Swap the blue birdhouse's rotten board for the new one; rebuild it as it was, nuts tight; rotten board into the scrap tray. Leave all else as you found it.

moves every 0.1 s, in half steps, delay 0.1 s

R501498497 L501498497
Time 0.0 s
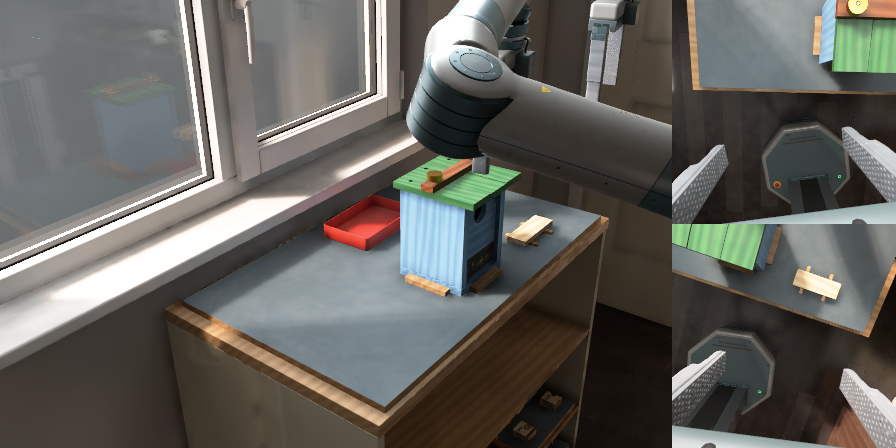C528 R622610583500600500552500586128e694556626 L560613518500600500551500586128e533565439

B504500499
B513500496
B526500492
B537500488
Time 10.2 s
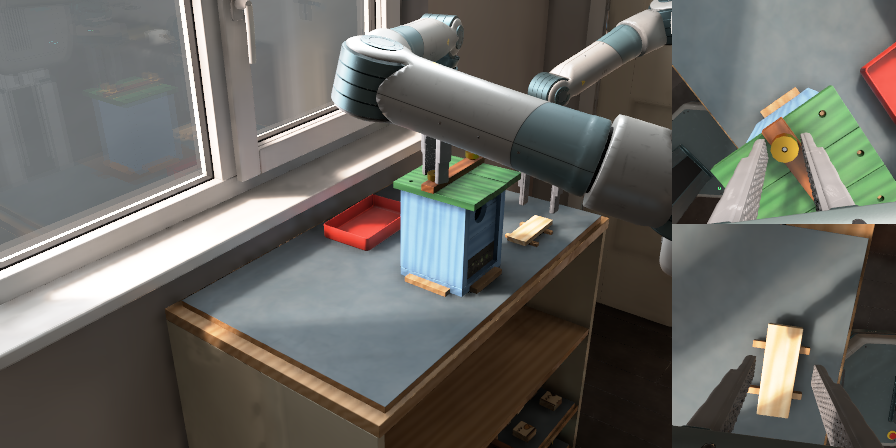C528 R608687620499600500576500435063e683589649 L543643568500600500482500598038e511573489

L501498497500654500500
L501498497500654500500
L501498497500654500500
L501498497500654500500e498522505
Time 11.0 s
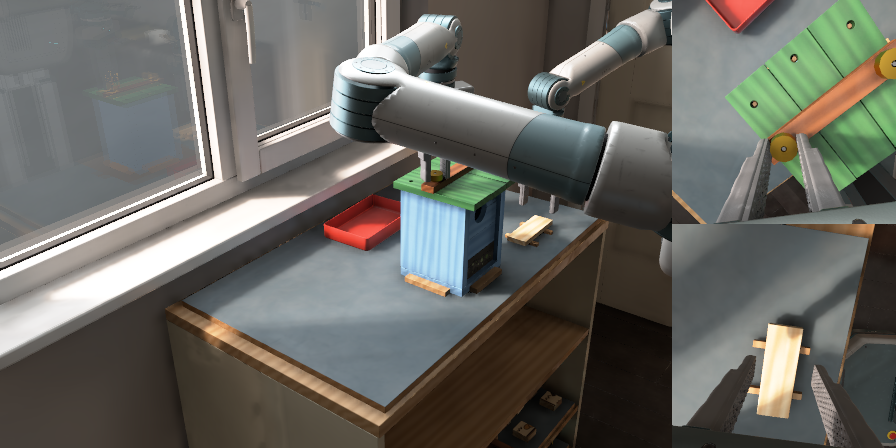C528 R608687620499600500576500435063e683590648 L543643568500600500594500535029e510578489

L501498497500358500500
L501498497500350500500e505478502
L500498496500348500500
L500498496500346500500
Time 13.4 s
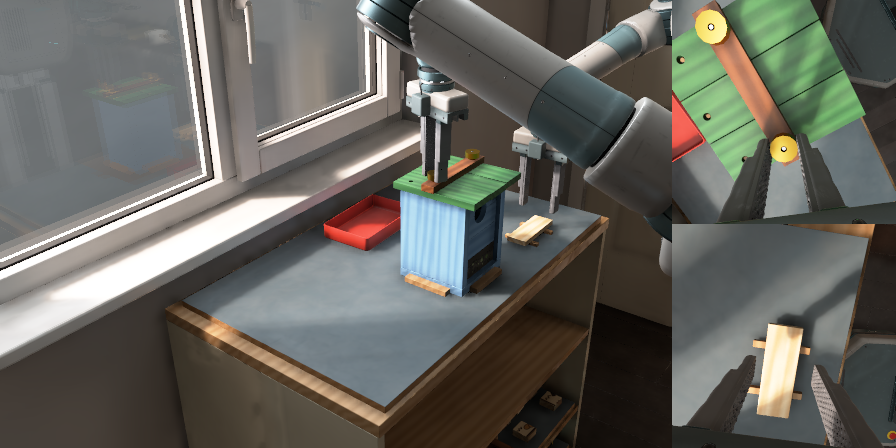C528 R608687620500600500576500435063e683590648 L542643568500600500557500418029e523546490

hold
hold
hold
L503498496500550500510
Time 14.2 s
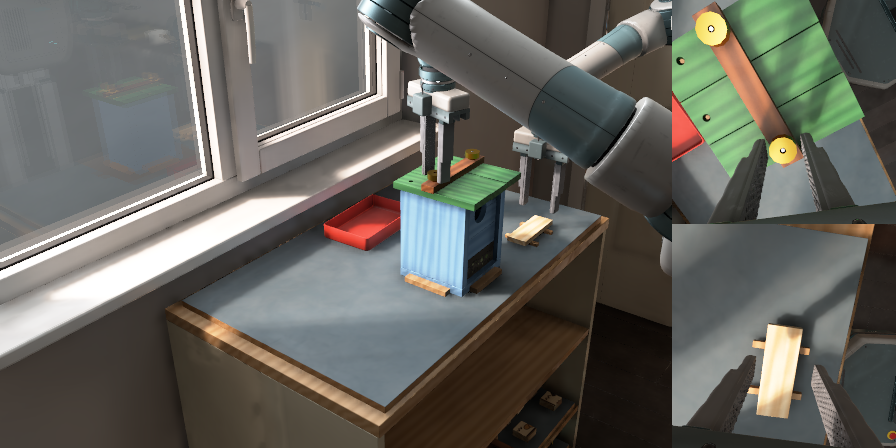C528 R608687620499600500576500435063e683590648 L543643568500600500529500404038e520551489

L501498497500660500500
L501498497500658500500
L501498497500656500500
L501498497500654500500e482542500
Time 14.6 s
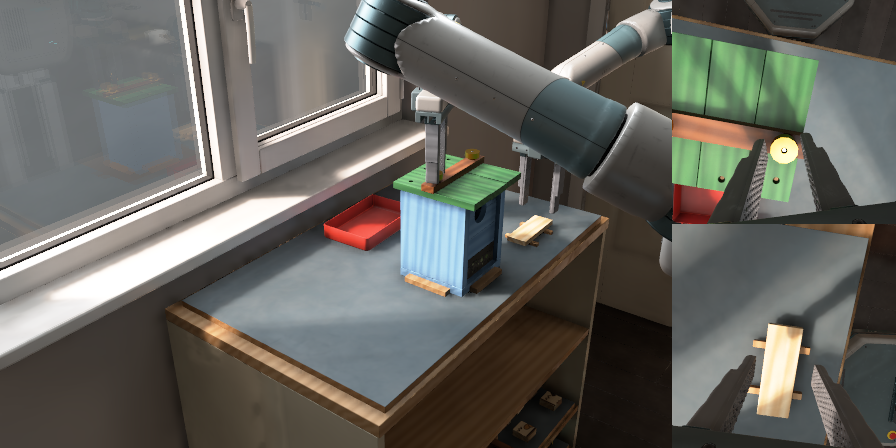C528 R608687620499600500576500435063e683590649 L543643568500600500445500417038e516558489

L501500497500654500500
L500498496500654500500
L500498496500654500500
L500498496500654500500e487536502
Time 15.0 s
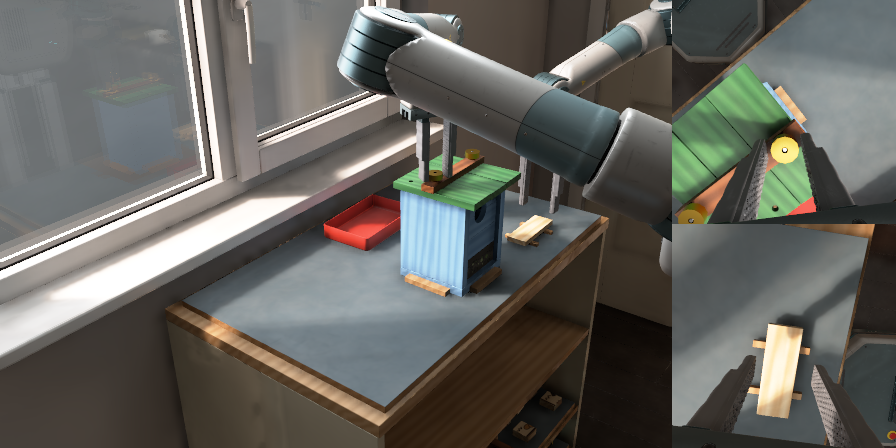C528 R608687620499600500576500435063e683590648 L543643568500600500401499487038e514564489

L501498497500654500500
L501500497500652500500
L501500497500652500500
L501500497500652500500e493532503
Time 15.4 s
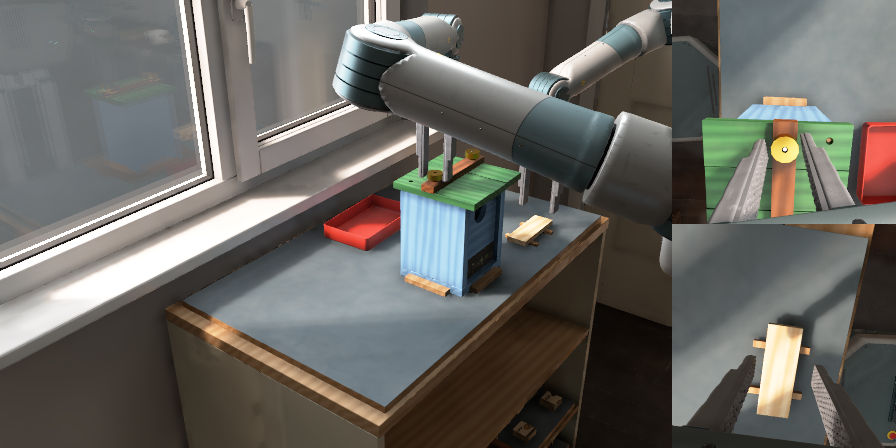C528 R608687620499600500576500435063e683589649 L543643568499600500425499566038e512570488

L501498497500654500500
L501498497500654500500
L500498496500654500500
L501498497500654500500e496526506
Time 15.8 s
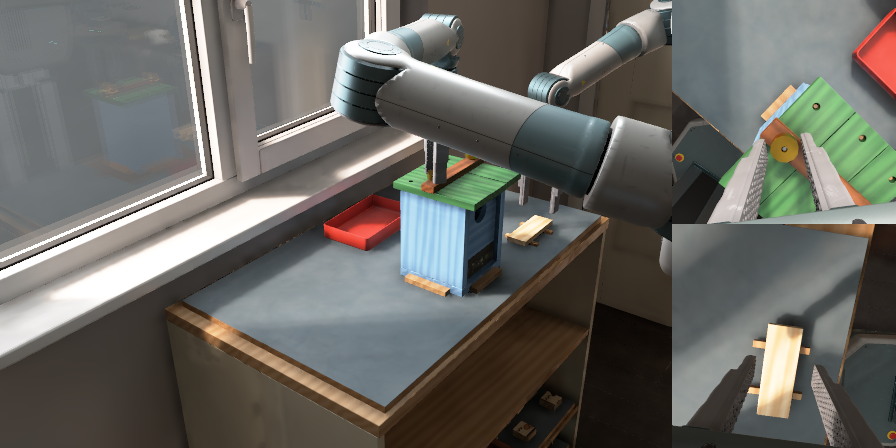C528 R608687620499600500576500435063e683589648 L543643568500600500501500600038e511574489

L500498496498654501500
L501498497500652500500
L501498497500652500500
L501498497500632500480
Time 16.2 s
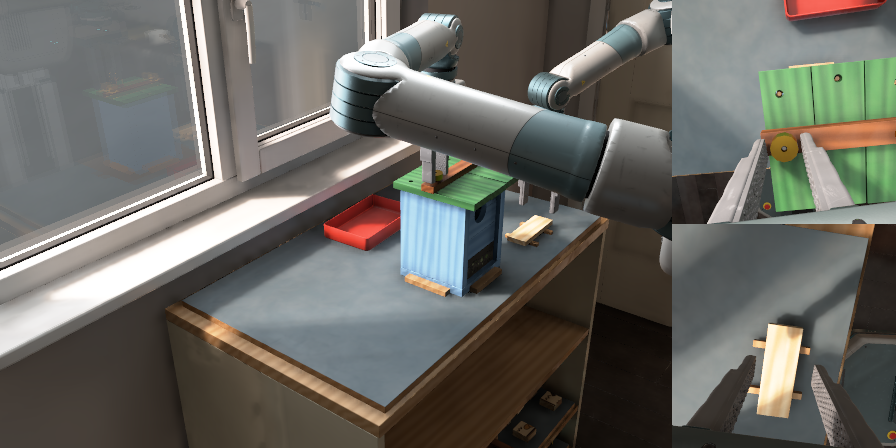C528 R608687620499600500576500435063e683589649 L543643568500600500576500565038e510578489

L499498498501550502500e502502504
L501498497500458500500
L501498497500390500500
L501498497500360500500
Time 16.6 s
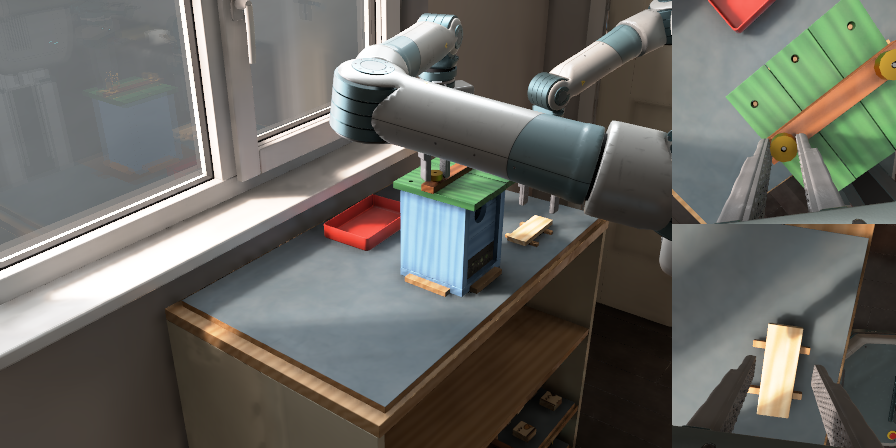C528 R608687620499600500576500435063e683589648 L543643568500600500589500546029e510578489

L501498497500350500500
L501498497500348500500e505478502
L500498496500346500500
L500498496500346500500
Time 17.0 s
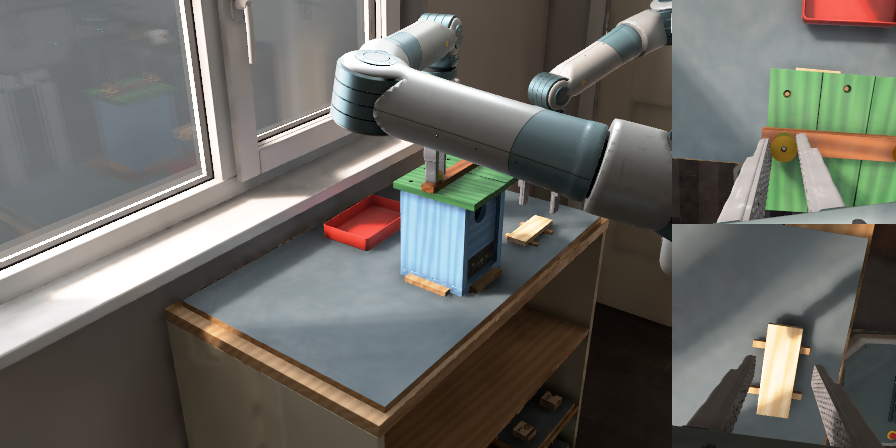C528 R608687620499600500576500435063e683589649 L543643568500600500526500596029e511574489

L500498496500346500500e507474501
L500498496500348500500
L500498496500348500500
L500498496500346500500
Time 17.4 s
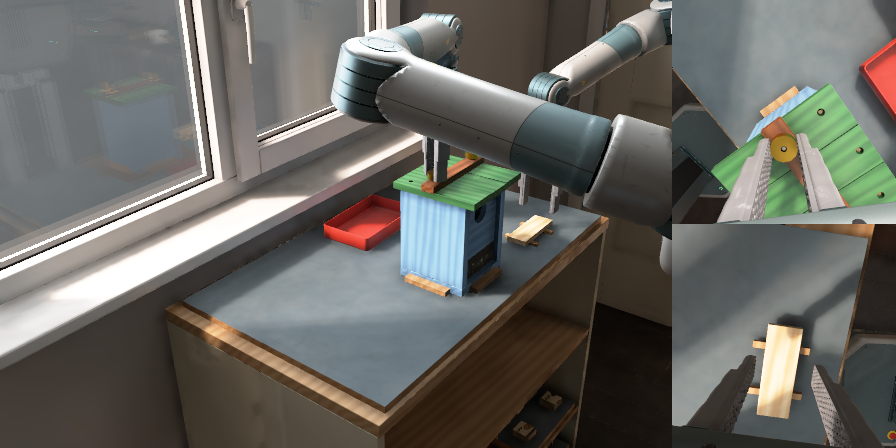C528 R608687620499600500576500435063e683589649 L543643568500600500445500583029e512570488

L500498496500346500500e512468503
L502498495500346500500
L502498495500346500500
L502498495500346500500
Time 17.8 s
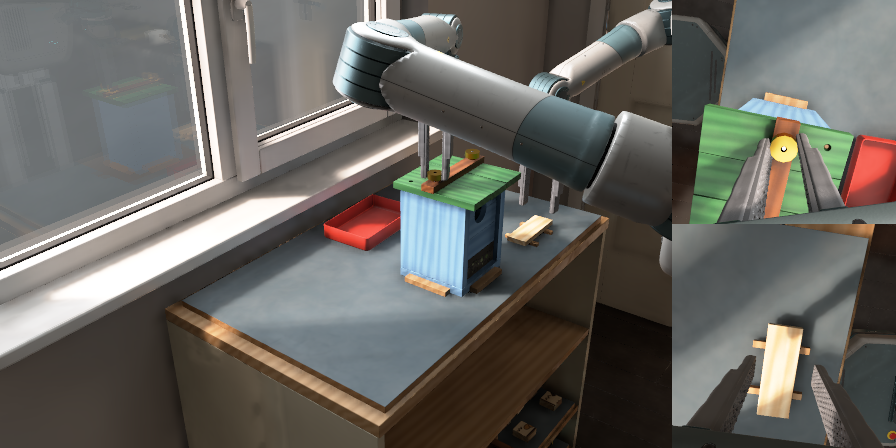C528 R608687620499600500576500435063e683590649 L543643568500600501401500513028e513564488

L502498495500346500500e516464506
L502498495500348500500
L502498495499346498500
L502498495499344498500
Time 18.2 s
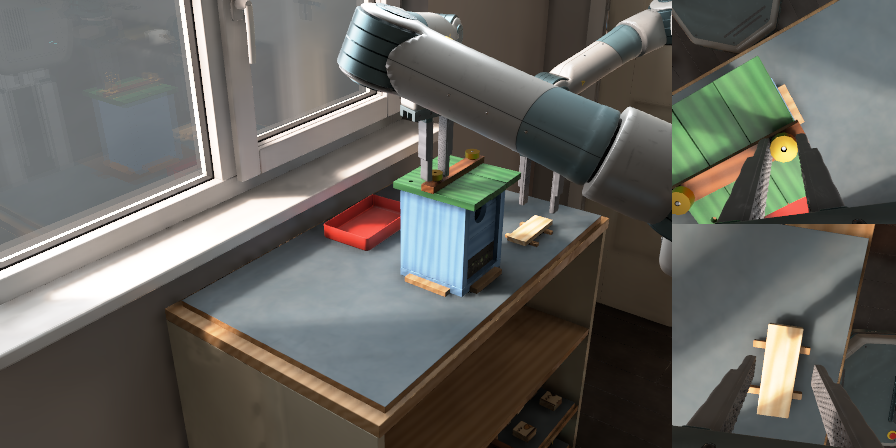C528 R608687620499600500576500435063e683589649 L542643568500600501419500442028e515560488

L502498495499342498500e524458509
L502498495500340500500
L503498496500340500500
L503498496500338500500
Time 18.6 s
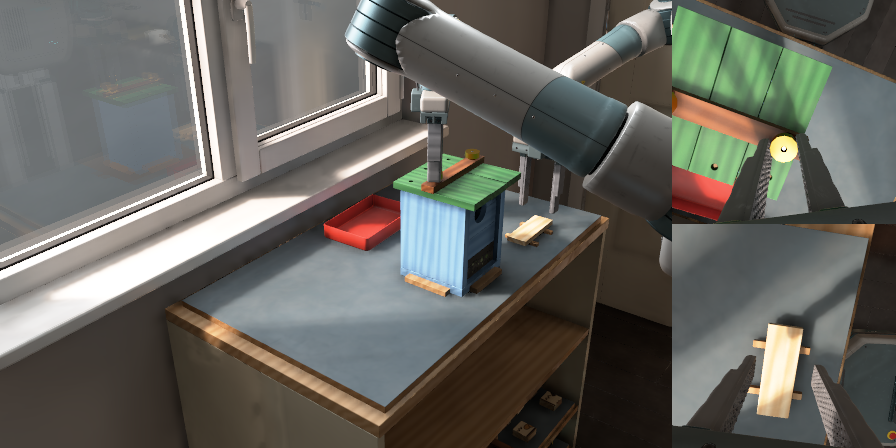C528 R608687620500600500576500435063e683589648 L542643568500600500503500400028e520551489

L503498496500354500500
L503498496500398500500
hold
hold
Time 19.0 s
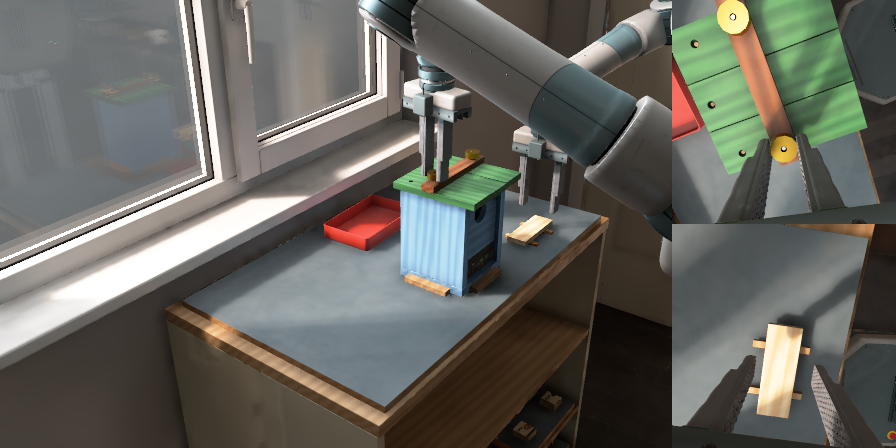C528 R608687620500600500576500435063e683589648 L542643568500600500570500428028e524545490

L503498496500494500500
hold
hold
L503498496500550500510
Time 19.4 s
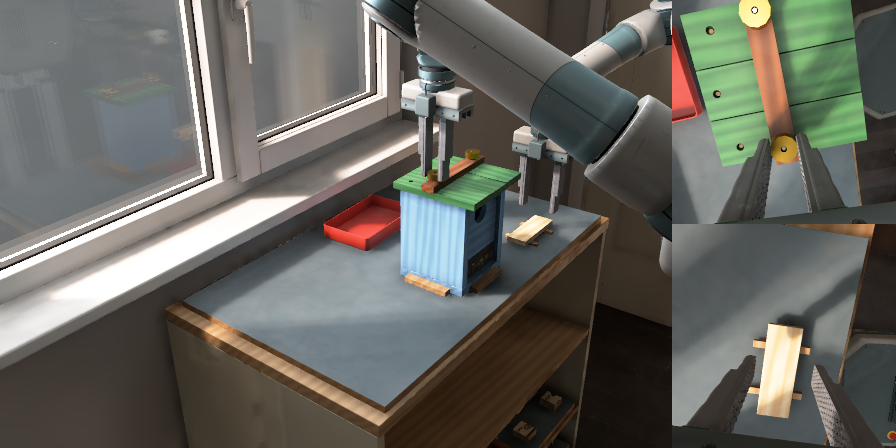C528 R608687620500600500576500435063e683589649 L542643568500600500573500432028e524545490

L503498496500600500500
L503498496500640500500
L498500496500656500500e470552497
L498500496500660500500
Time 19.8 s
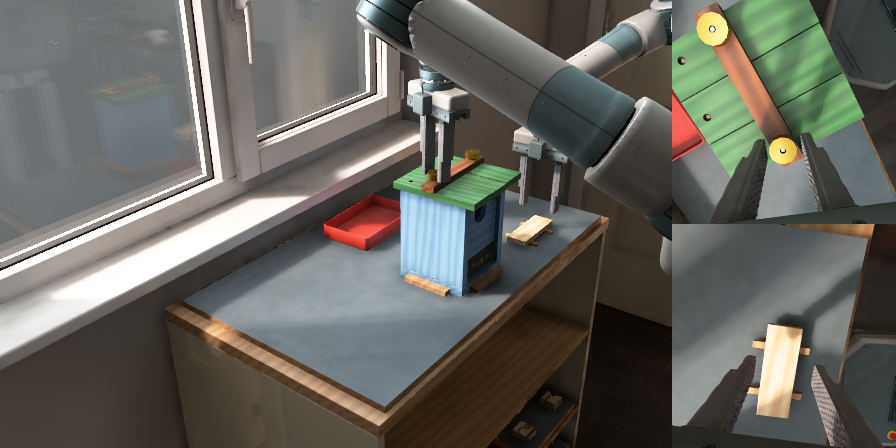C528 R608687620499600500576500435063e683589649 L543643568500600500530500404038e520551489

L499498498500660500500
L501498497500658500500
L501498497500656500500
L501498497500654500500e483542501
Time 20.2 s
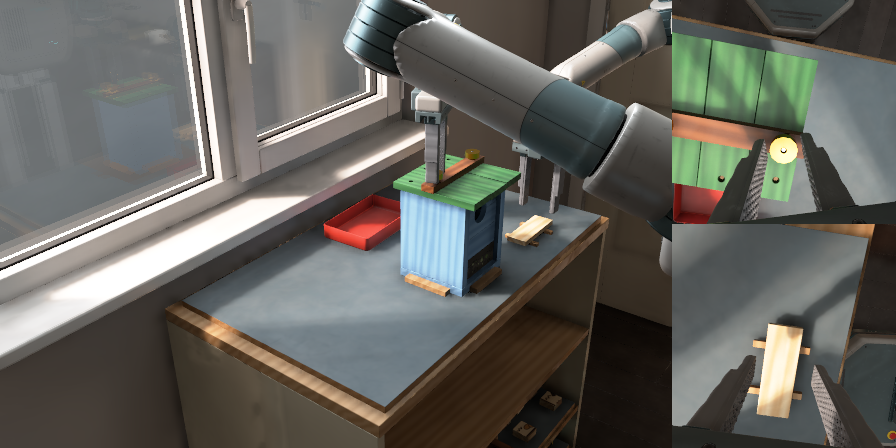C528 R608687620499600500576500435063e683589649 L543643568500600500445500417038e516559489

L499498498500654500500
L501498497500654500500
L500498496500654500500
L500500496500652500500e487538502
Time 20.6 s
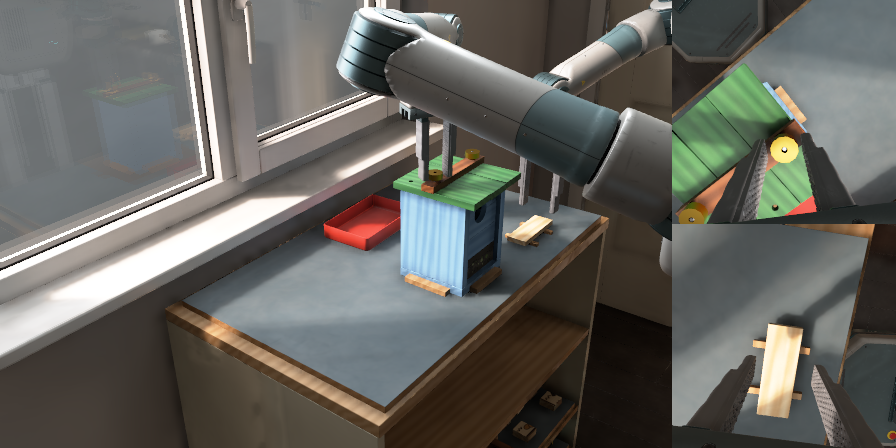C528 R608687620499600500576500435063e683589649 L543643568500600500401500488038e513565489

L500500496500652500500
L501500497500652500500
L501498497500654500500e493530503
L501498497500654500500
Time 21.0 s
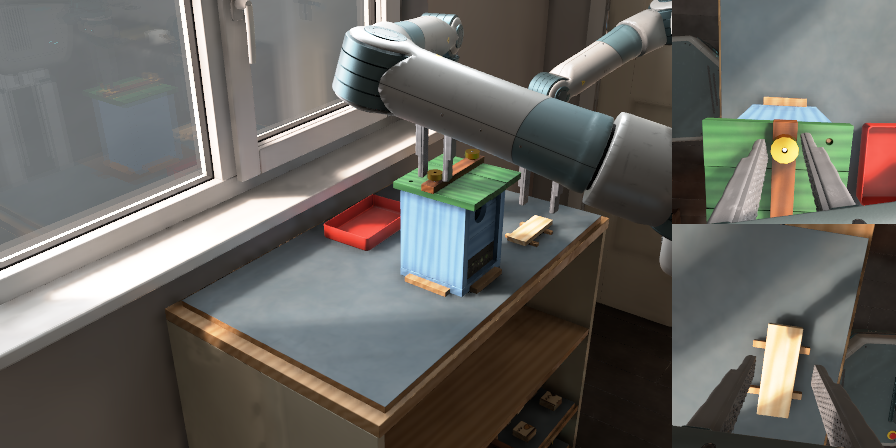C528 R608687620499600500576500435063e683589649 L543643568500600500425500566038e512570489

L501498497500654500500
L501498497500654500500
L501498497500654500500
L501498497500652500500e497522504
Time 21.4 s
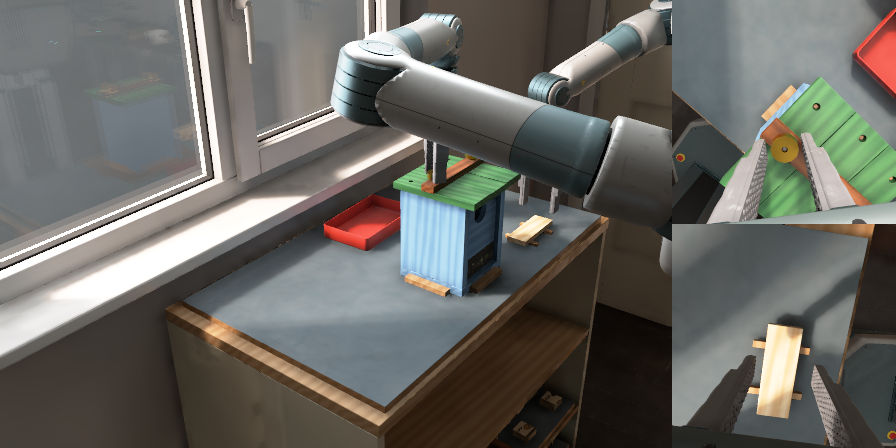C528 R608687620499600500576500435063e683589649 L543643568500600500501500600038e511575489

L501500497500652500500
L501498497500652500500
L500498496500654500500
L500498496500632500480
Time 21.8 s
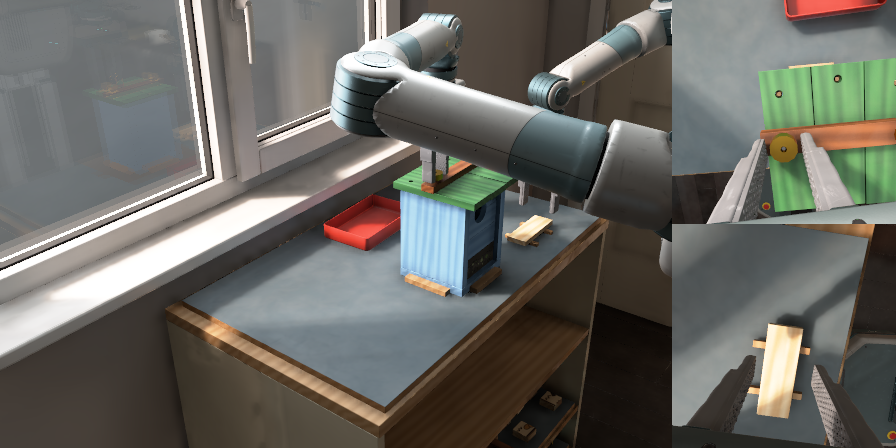C528 R608687620499600500576500435063e683590648 L543643568500600500576500565038e510578489

L500498496500550500500
L501498497500458500500e503494505
L501498497500390500500
L501498497500360500500
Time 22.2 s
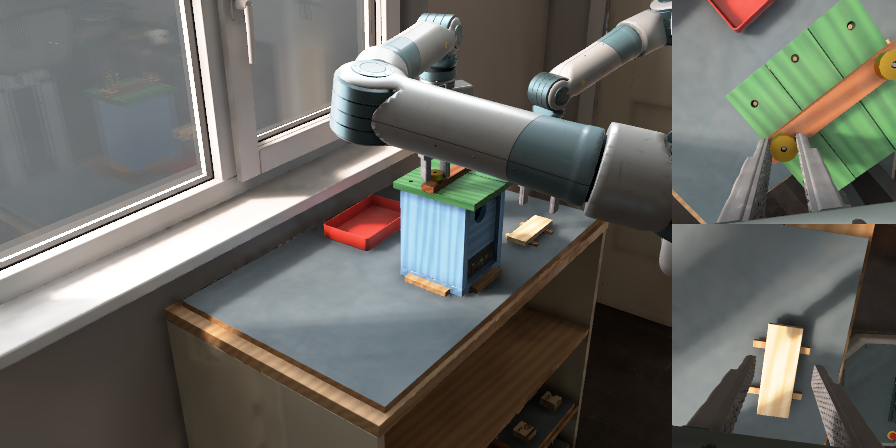C528 R608687620499600500576500435063e683589649 L543643568500600500589500546029e510578489

L501498497500350500500
L501498497500348500500e507474501
L501498497500348500500
L500498496500346500500
